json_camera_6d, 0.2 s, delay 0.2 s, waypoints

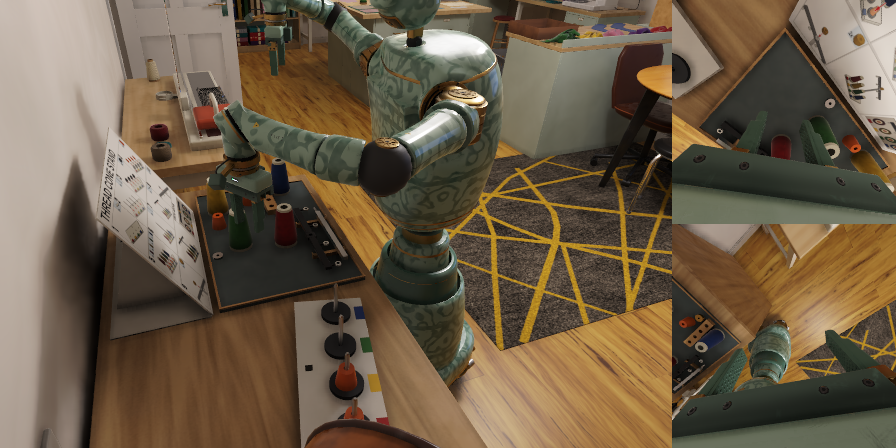R -178 -488 1439, -1 84 54, 8 -54 84, 110. L -181 -5 969, 0 84 54, -81 -32 49, 47. Base. Camera 666, 1 -84 -54
{"right": {"position": [-0.178, -0.488, 1.439], "rotation": [-0.997, -0.052, 0.066, 0.083, -0.543, 0.836], "gripper": 0.110}, "left": {"position": [-0.181, -0.005, 0.969], "rotation": [-0.587, 0.433, -0.684, -0.810, -0.318, 0.494], "gripper": 0.047}, "base": [0.000, 0.000, 0.000]}

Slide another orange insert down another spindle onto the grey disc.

{"right": {"position": [-0.179, -0.489, 1.439], "rotation": [-0.997, -0.051, 0.066, 0.083, -0.541, 0.837], "gripper": 0.110}, "left": {"position": [-0.231, -0.049, 1.036], "rotation": [-0.531, 0.452, -0.717, -0.847, -0.298, 0.440], "gripper": 0.046}, "base": [0.000, 0.000, 0.000]}
